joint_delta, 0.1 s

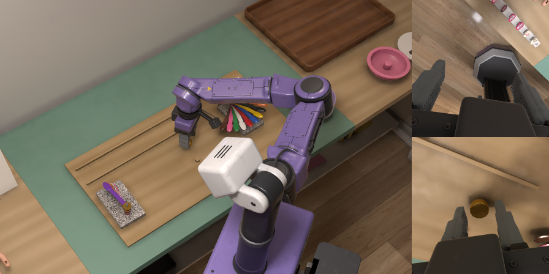R joints 80 98 85 109 60 89 164, 383 -500 43, 0 0 -100, 2 -100 0, 40. L joints 152 34 33 88 -11 -101 57, 520 266 326, 0 0 -100, 0 -100 0, 94. Torso joints 726. Base. Camera -48 624 1655, 19 -57 -80, -93 -37 4

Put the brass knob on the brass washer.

R493492484496504472461500 B500500500
